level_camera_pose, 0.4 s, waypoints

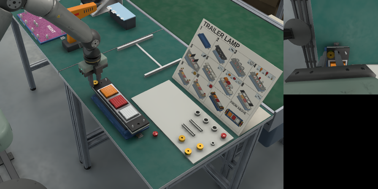R -189 1010 1092, 0 100 0, 77 0 63, 24. Base. Camera 1089, 1 70 71, 100 -1 0
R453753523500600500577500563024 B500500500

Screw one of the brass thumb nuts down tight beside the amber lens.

R453753523500600500598500480019
